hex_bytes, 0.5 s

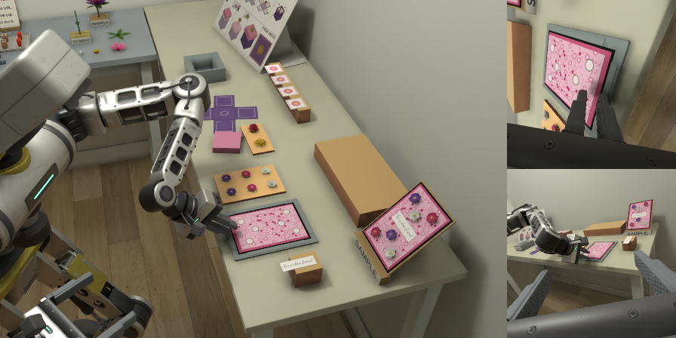R -250 749 533, 66 7 75, 75 3 -66, 110. L -55 897 839, 70 68 21, -66 73 -19, 14. Base. Camera 929, 0 65 76, 100 0 0

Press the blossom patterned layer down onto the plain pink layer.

8008008008008008000008037618B47F2800804FFB800800800
